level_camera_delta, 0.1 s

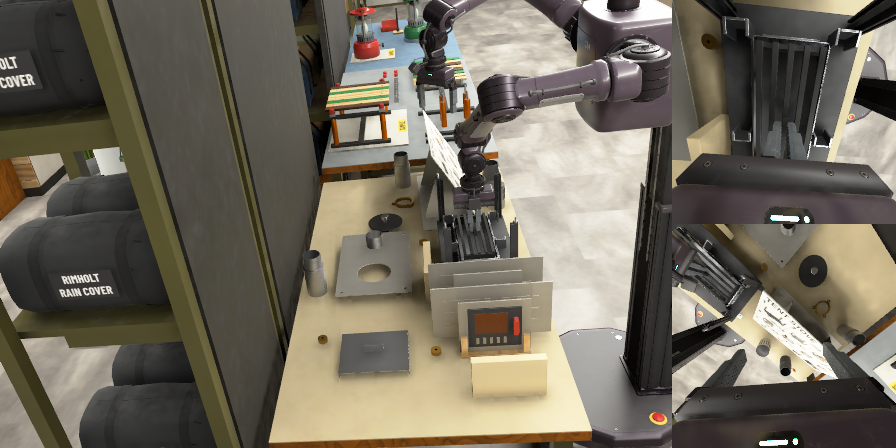R 225 672 1896, 0 100 0, -69 0 72, 110. L 274 939 1595, 0 100 0, 100 -1 -8, 8. Base. Camera 1061, -7 48 87, 99 14 0

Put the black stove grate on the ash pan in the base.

R500500500 L501504500500500500492 B500500500
